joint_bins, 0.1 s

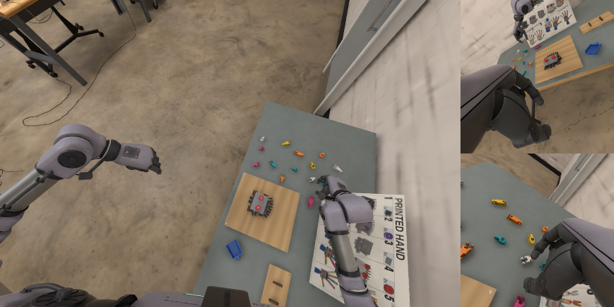R joints -18 29 124 10 -70 39, 393 -381 139, 1 9 -100, 94 -34 -2, 18, tips 15 24 124, 22 69 125, 5 44 74, -11 40 66, -27 38 60. L joints -2 74 132 103 -73 -46, 350 311 299, 0 0 -100, -8 100 0, 19, tips 15 -23 124, 23 -70 125, 5 -43 74, -11 -40 66, -27 -38 59. Torso joints 604. Base. Camera 218 6 843, 39 4 -92, 11 -99 0

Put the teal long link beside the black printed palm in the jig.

138 116 116 106 118 152 47 128 128 128 128 128 128 128 128 128 128 128 128 128 128 128 128 128 128 128 128 128 50 128 128 128 128 128 128 128 128 128 128 128 128 128 128 128 128 128 128 128
